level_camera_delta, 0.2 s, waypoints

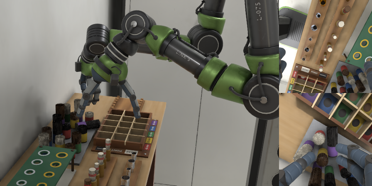R -149 558 1395, 0 100 0, 49 0 -87, 34, tips 0 -26 146, 12 25 147, -12 25 147. L -57 453 1043, 0 100 0, -99 0 -13, 126, tips 0 75 145, 12 -74 147, -12 -74 147. Base. Camera 675, 2 36 93, 100 -5 0

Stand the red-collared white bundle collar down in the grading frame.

R501500519500506500501t500499500i500499500m500500500 L500500500500500500500
